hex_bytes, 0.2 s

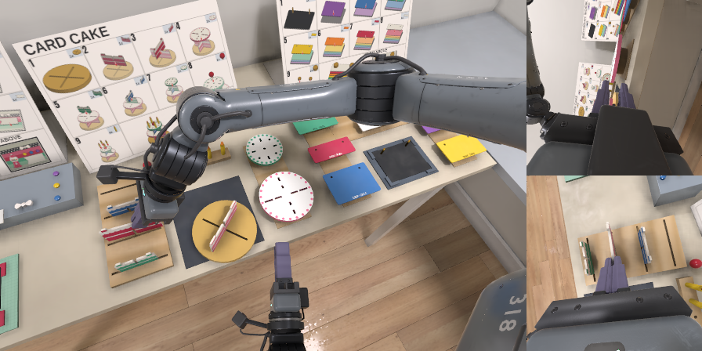R -218 572 222, -52 84 -17, -32 0 95, 3. L 70 628 182, -2 0 100, 0 100 0, 20. Base. Camera 646, 4 86 50, 100 -5 0

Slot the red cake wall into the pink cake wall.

75A789665715806965FF3800800800800800800C96800800800
